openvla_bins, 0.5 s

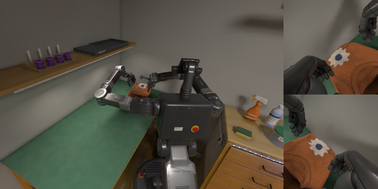R 63 -53 1301, -16 74 66, 11 -65 75, 44, tips 15 18 124, 21 76 125, 4 77 125, -12 77 122, -27 79 109. L -94 -100 1349, 8 80 60, -57 53 -63, 40, tips 15 -19 124, 21 -74 125, 4 -75 125, -12 -75 122, -28 -77 109. Base. Camera 776, 8 -85 -52

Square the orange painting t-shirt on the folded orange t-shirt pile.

123 141 127 161 138 127 116 128 128 128 128 128 128 128 128 128 128 128 128 128 128 128 126 143 123 155 143 115 106 128 128 128 128 128 128 128 128 128 128 128 128 128 128 128 128 128 128
